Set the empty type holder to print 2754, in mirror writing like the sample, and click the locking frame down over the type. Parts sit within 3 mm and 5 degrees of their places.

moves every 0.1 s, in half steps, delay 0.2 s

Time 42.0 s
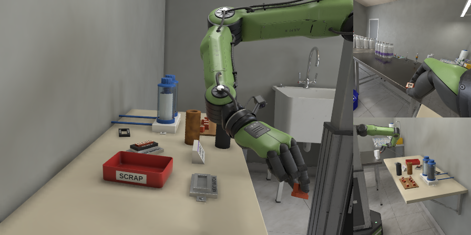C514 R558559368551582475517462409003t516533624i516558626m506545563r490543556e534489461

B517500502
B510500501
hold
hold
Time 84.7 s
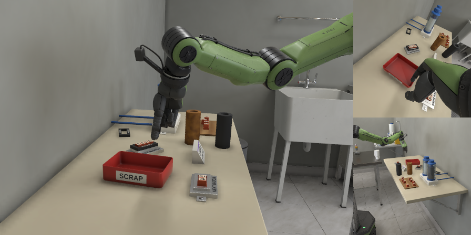C514 R491554422477594473507529595018t515524624i515570625m507544574r490540566e564514445

hold
B500500497
B499500490
B499500478
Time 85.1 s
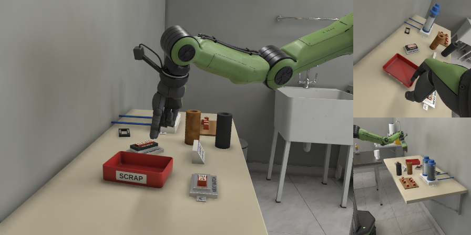C514 R490554423477593473508530595018t515524624i515570625m507544574r490540566e564513445

B498500465
R499498504 B498500454
B497500444
B497500436
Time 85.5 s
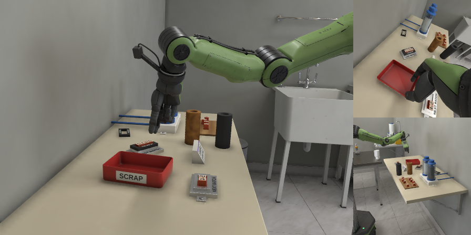C514 R489554437475593475515529594018t515524624i515570625m507544574r490540566e564514452

R500500502 B496500428
B496500423
B495500419
B495500418
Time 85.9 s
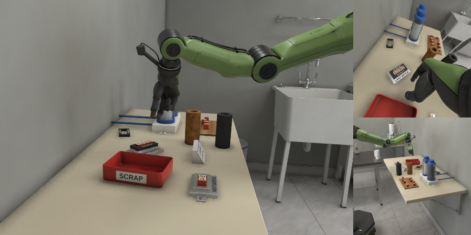C514 R489554476471593480532529590018t515524624i515570625m507544574r490540566e565513475

R500498500 B495500418
B496500418
B496500421
B496500427
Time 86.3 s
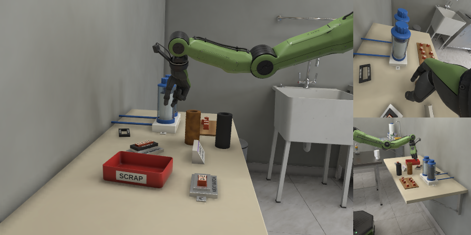C514 R499554523467593487552530580018t515524624i515570625m507544574r490540566e573513504

B496500435
B497500443
R501500496 B497500452
B498500463
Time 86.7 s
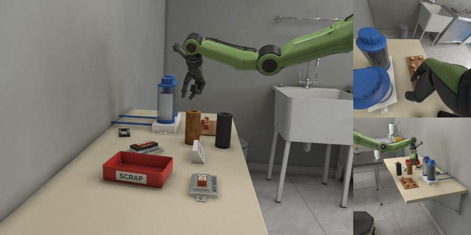C514 R517554561465593494567530568018t515524624i515570625m507544574r490540566e586513528

R499500496 B498500475
B499500487
R499500494
hold
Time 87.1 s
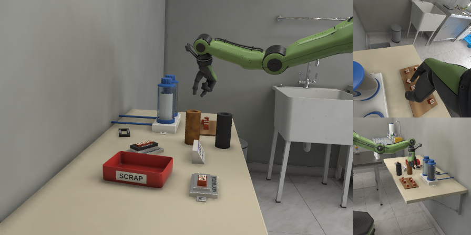C514 R528554577464593498574530561018t515524624i515570625m507544574r490540566e595513539

hold
hold
hold
R517516491495518493500
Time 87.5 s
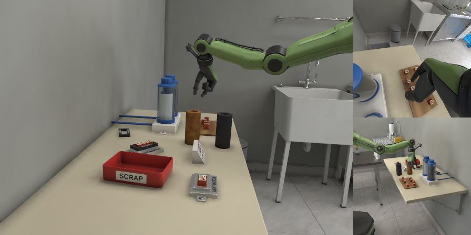C514 R528554577464593498574530561018t515524624i515570625m507544574r490540566e596514540

R533534480489536484500
R553552466487554474500
R566564459488564468500
R577572453495566464500
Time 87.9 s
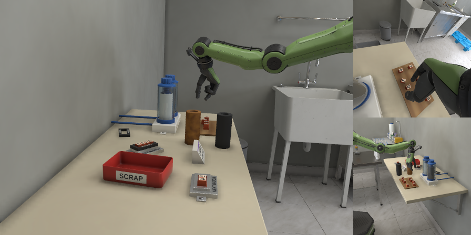C514 R533558574471596498585527546018t515524624i515570625m507544574r490540566e594512538

R581568452503562463500
R569556458509546470500
R547538471508528480500
R525526483506514491500
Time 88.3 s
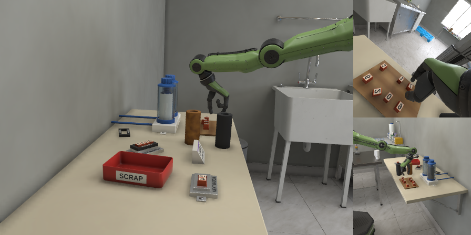C514 R549573565496600505600504503018t515524624i515570625m507544574r490540566e590507533

R509518494506504497500
R502510500
hold
hold
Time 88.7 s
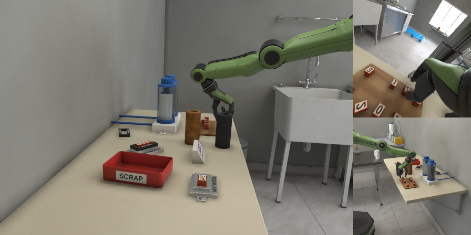C514 R554578562503599510600498494018t515524624i515570625m507544574r490540566e589508530

hold
R500508500504500501500
R500518500509498502500
R502526498511496502500
R502526498509496502500
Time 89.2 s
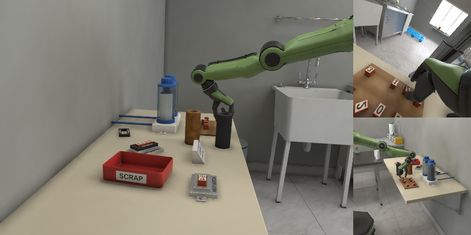C514 R554579563502599512600498494018t515524624i515570625m507544574r490540566e589509530

R502522498509498502500
R500514498507498503500
hold
R500502500
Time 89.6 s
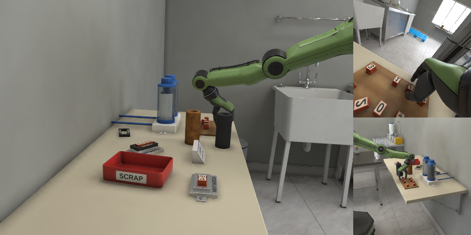C514 R554584562500598518600500497018t515524624i515570625m507544574r490540566e592516529

hold
hold
Rt500504500i500497500
Rt500505500
Rt500505500i500497500
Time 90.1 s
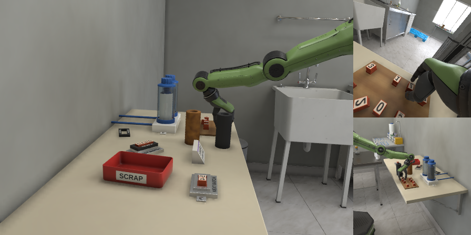C514 R554585562500598519600501497018t515524624i515570625m507544574r490540566e593518529

Rt500504500i500497500
Rt500504500i500497500
Rt500504500i500496500
Rt500504500i500496500
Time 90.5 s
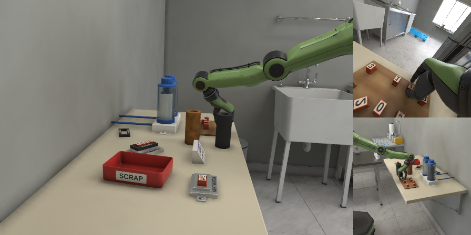C514 R554585562500598519600501497011t515529624i516567625m507544574r490540566e593518529

Rt500502500i500496500
Rt500505499i500496499m500500499
Rt500511497i501491497m500500497r500500498
R500498500t501516494i502486495r500500497
R500486500496504499500m500500497
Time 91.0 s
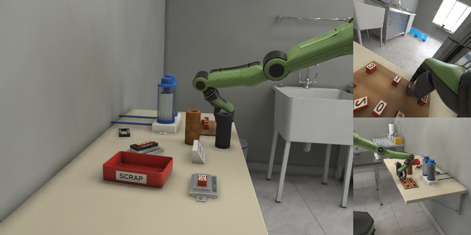C514 R554585562500598519600501497007t515532625i515564626m507544574r490540566e593518529

R498472502493508497500t502516495i503485495m500500497r500500497
R498462502489510498500t502515495m500500497r500500497
R496460501487506498500i502485495m500500497
R470452493481486506500m500500497r500501497
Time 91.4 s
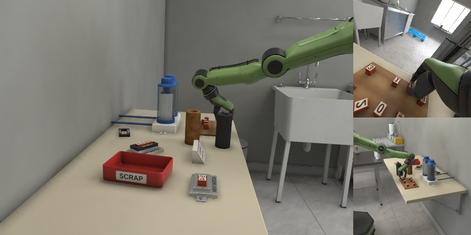C514 R554582563501599516600500494005t515534624i515563625m507544570r490541562e591514529

R441446487474464515500
R421450478474446523500m500500497r500501497
R413458472481436528500
R418468465489430529500m500500497r500501498
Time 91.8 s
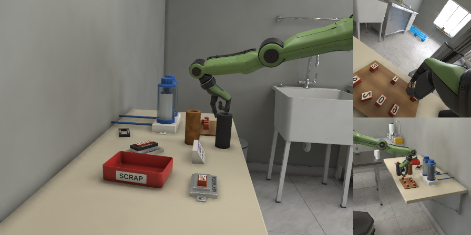C514 R548573561496600503600503503005t515534624i515563625m507544567r490541559e588506530

R425470459495430529500
R435468455502432530500
R444464453506432533500
R456460451511434535500
